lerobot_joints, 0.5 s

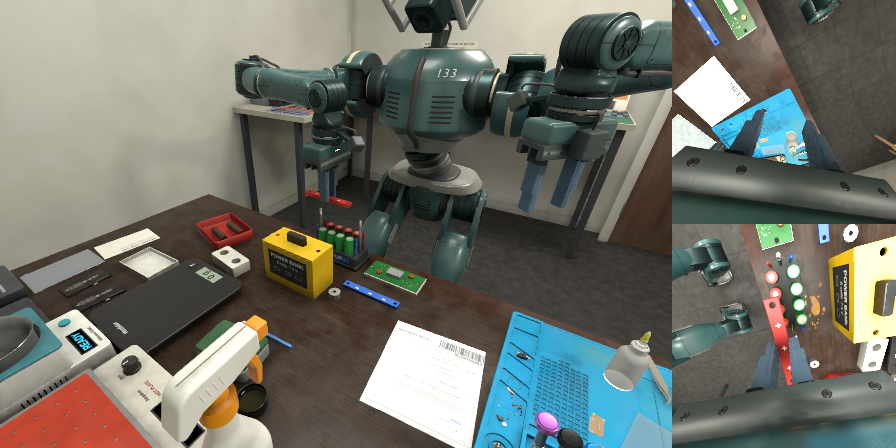R joints 96 30 -94 109 -85 88 -11, 404 -79 141, 0 -1 -100, 100 -1 0, 15. L joints 133 65 -122 110 -71 92 -91, 403 324 231, 0 0 -100, -76 65 0, 50. Torso joints 308. Base. Camera 950 316 436, -72 -49 -48, -57 82 0
{"right_j1.pos": 96.1, "right_j2.pos": 30.1, "right_j3.pos": -94.1, "right_j4.pos": 109.2, "right_j5.pos": -85.2, "right_j6.pos": 88.0, "right_j7.pos": -10.9, "right_grip.pos": 14, "left_j1.pos": 133.2, "left_j2.pos": 65.4, "left_j3.pos": -122.3, "left_j4.pos": 110.4, "left_j5.pos": -71.4, "left_j6.pos": 91.6, "left_j7.pos": -90.5, "left_grip.pos": 46, "t1.pos": 308.4, "forward.pos": 0.0, "left.pos": 0.0, "turn_left.pos": 0.0}

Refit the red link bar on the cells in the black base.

{"right_j1.pos": 94.9, "right_j2.pos": 21.9, "right_j3.pos": -94.0, "right_j4.pos": 104.4, "right_j5.pos": -86.1, "right_j6.pos": 87.1, "right_j7.pos": -7.5, "right_grip.pos": 8, "left_j1.pos": 133.2, "left_j2.pos": 65.4, "left_j3.pos": -122.3, "left_j4.pos": 110.4, "left_j5.pos": -71.4, "left_j6.pos": 91.6, "left_j7.pos": -90.5, "left_grip.pos": 46, "t1.pos": 308.4, "forward.pos": 0.0, "left.pos": 0.0, "turn_left.pos": 0.0}
